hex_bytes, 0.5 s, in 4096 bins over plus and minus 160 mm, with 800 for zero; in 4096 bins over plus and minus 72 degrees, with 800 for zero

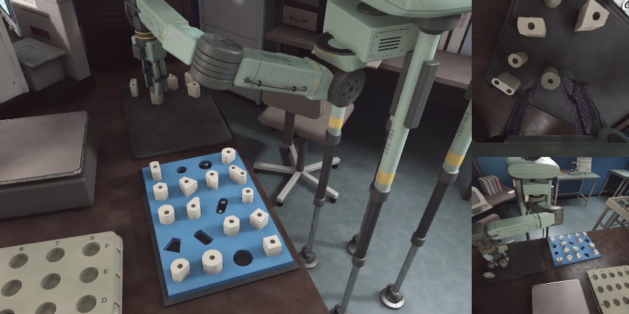R -244 594 1064, 1 100 1, 77 0 -64, 46. Base. Camera 659, 0 64 77, 100 0 0

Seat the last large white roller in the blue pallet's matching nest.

8007FE8F080A7F8800C30800800800
